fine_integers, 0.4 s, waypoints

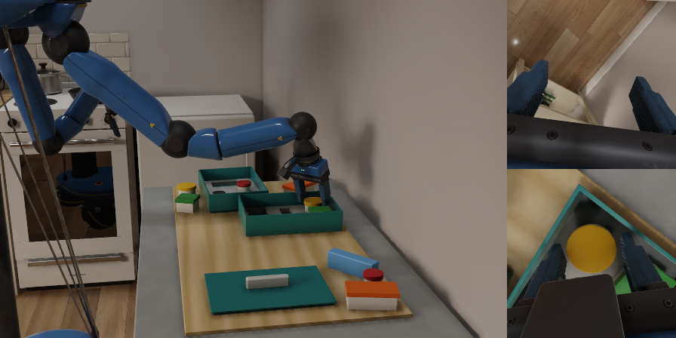R 594 -573 60, 28 8 -96, 26 -96 0, 65. L 496 299 126, 35 7 -93, 93 4 35, 94. Base. Camera -540 -1752 627, 59 75 -28, 79 -62 -1
59448,-57307,5985,-30380,-4073,-4590,6541,49626,29865,12610,19979,21012,4422,9400,0,0,0

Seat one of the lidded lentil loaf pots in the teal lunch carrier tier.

59633,-56992,8304,-30408,-3940,-4590,6541,49627,29893,12610,19976,21009,4422,9400,4,17,4
